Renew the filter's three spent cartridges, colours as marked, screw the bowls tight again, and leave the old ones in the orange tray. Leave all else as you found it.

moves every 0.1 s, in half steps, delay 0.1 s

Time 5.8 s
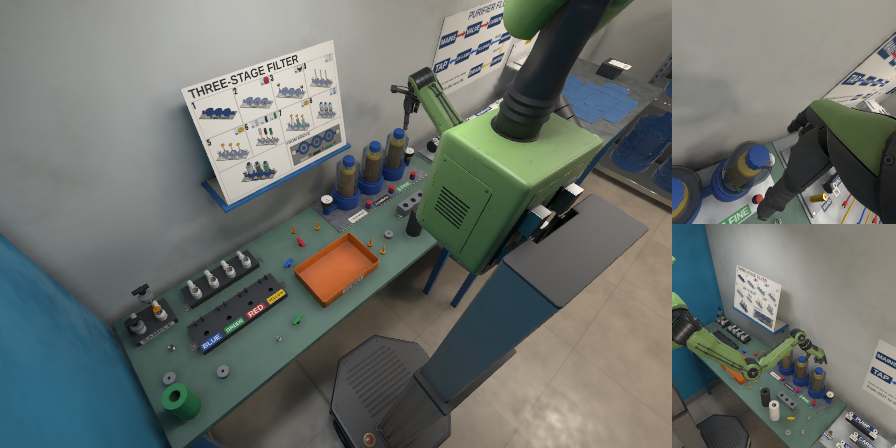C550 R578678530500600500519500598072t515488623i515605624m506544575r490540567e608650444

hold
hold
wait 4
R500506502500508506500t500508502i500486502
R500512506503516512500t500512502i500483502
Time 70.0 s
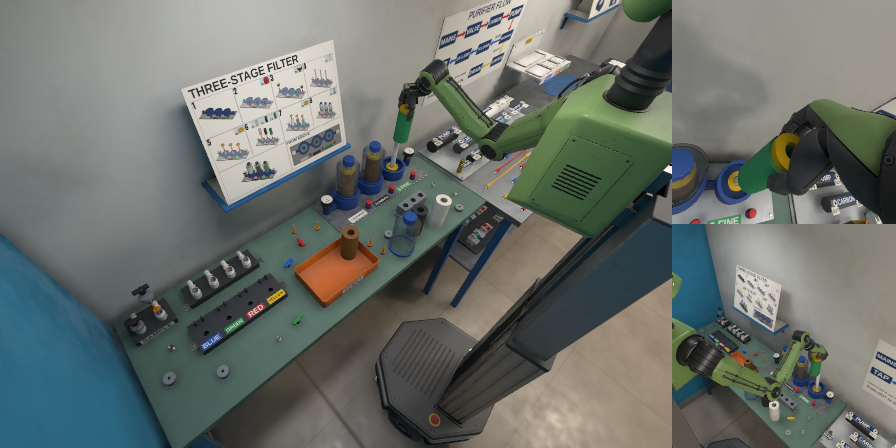C550 R576672535500600499482501598049t515516624i524579625m506580626r490543555e633653468

hold
hold
hold
R500516500
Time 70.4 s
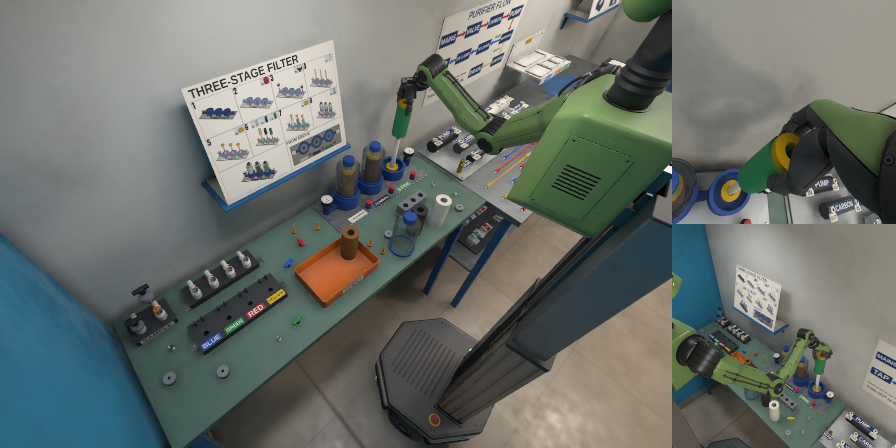C550 R576671537500600500482500598049t515516624i524579625m506580626r490543555e633652469

R500534500500498500500
R500538498
R500530498500498500500
R500534498500496500500
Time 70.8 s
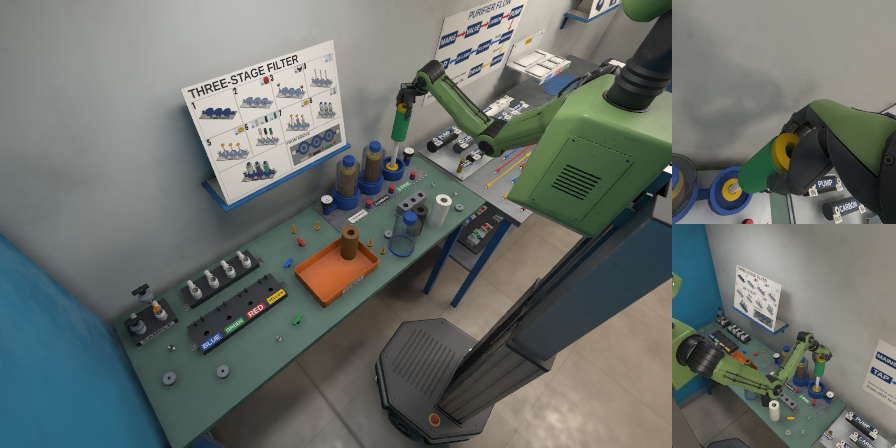C550 R576678537500600500481500598049t515516624i524579625m506580626r490543555e634654467

R500548498500496500500
R500568500500494500500
R498584500502492502500
R500592498500490500500
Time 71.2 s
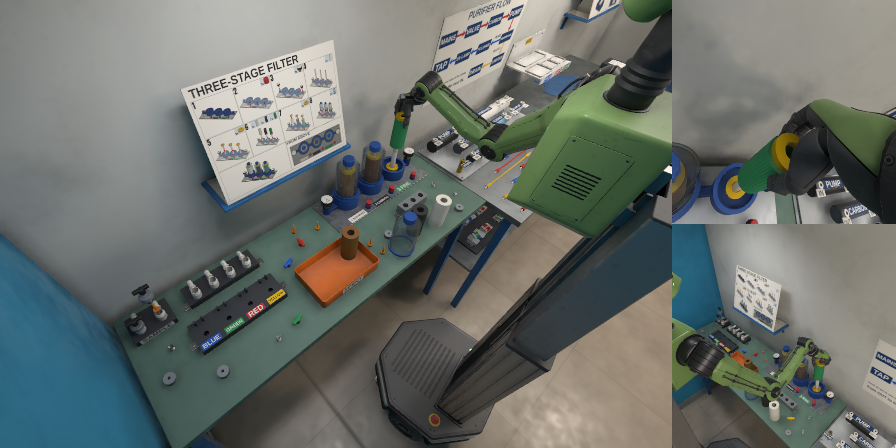C550 R576689537500600500477500597049t515516624i524579625m506580626r490543555e635657464

R500588496500490500500
R500570498500492500500
R500552498
R500536500500496502500
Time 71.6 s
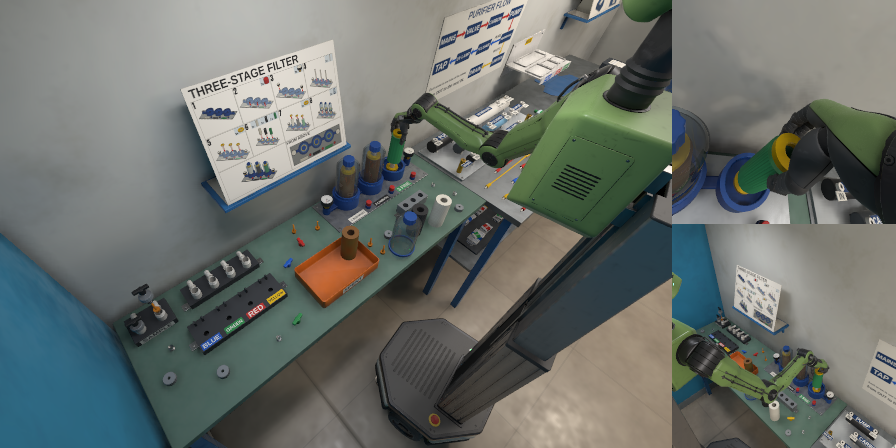C550 R576706537500600500471500596049t515516624i524579625m506580626r490543555e635659461

R500528500
R500524500500498500500
R500522502500498500500
hold
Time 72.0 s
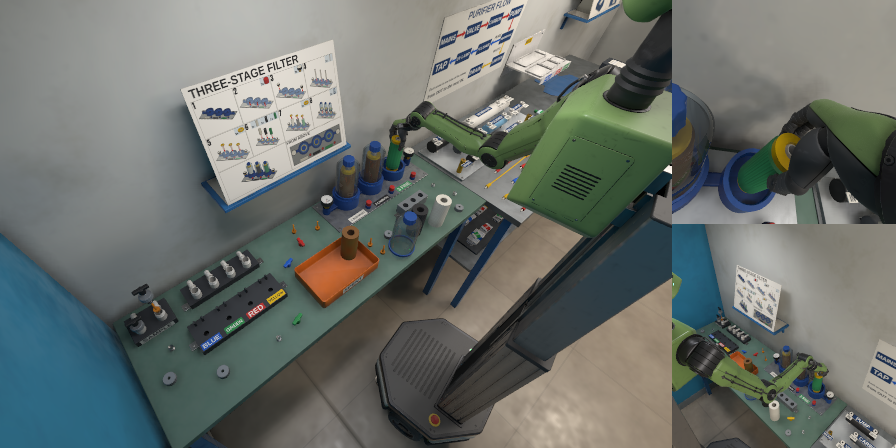C550 R576713537500600500470500595049t515516624i524579625m506580626r490543555e634659460

R500504500
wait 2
Rt500515498i499492499m500492499
Rt499500500i500499500m500499500
Rt500499500i500502500m500501500
